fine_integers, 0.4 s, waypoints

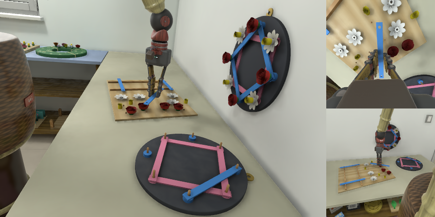R 630 131 860, 0 1 -100, 89 -45 -1, 17. Base. Camera 513 -656 1161, 18 89 -42, 98 -15 10
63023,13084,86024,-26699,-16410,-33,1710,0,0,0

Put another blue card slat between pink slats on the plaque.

64349,-2556,86022,-29236,-11573,62,1236,-5,1,0
